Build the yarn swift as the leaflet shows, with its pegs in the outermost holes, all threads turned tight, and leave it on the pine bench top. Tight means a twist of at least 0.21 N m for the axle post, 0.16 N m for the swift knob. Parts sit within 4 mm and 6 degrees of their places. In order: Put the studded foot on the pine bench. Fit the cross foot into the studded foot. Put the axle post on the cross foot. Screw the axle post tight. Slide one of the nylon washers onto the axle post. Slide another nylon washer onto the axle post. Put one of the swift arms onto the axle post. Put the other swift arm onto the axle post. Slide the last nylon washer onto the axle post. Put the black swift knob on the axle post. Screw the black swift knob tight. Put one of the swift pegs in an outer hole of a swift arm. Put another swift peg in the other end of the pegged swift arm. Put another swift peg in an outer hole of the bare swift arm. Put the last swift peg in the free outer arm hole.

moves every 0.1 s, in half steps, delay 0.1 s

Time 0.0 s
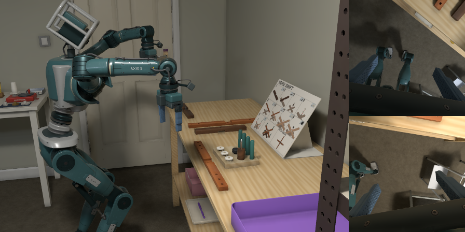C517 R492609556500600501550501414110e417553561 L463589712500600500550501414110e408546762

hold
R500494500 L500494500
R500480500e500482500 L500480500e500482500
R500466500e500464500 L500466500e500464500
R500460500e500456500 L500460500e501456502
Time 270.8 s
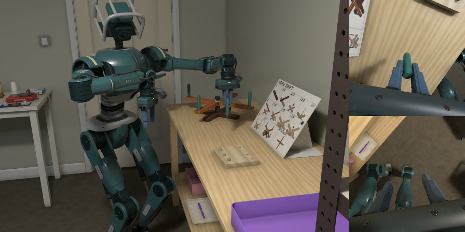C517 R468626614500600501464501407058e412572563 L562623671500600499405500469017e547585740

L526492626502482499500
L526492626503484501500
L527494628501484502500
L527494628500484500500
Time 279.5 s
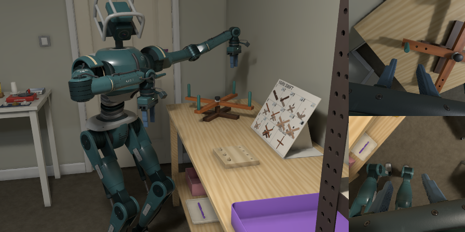C517 R468626614500600501464501407058e412572563 L592599804501600500440500420040e525572782

L499486498500500500500e509498491
L499488503e499496498
L499494503e499496498
Le499498498
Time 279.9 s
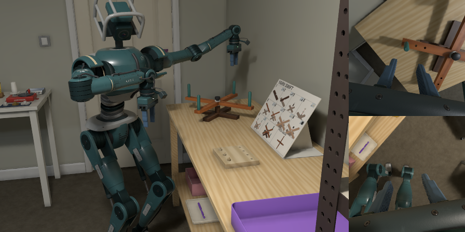C517 R468626614500600501464501407058e412572563 L592597804500600500440500420040e527572780

hold
hold
hold
hold
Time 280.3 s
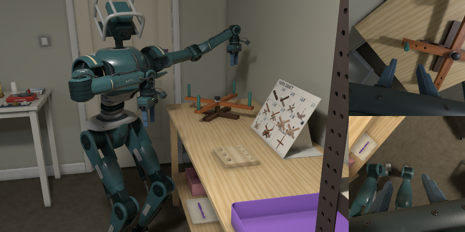C517 R468626614500600501464501407058e412572563 L592597804500600500440500420040e527572780

hold
hold
hold
hold
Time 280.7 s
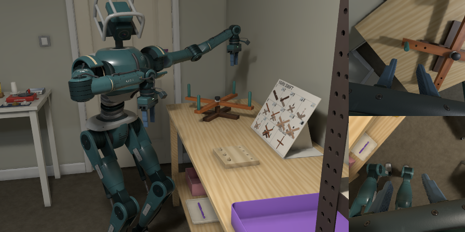C517 R468626614500600501464501407058e412572563 L592597804500600500440500420040e527572780

hold
hold
hold
hold
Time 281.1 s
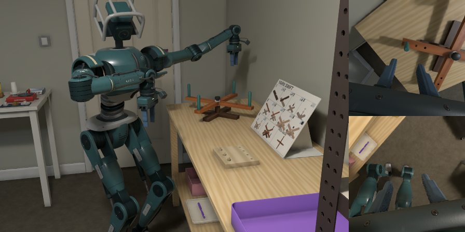C517 R468626614500600501464501407058e412572563 L592597804500600500440500420040e527572780

done
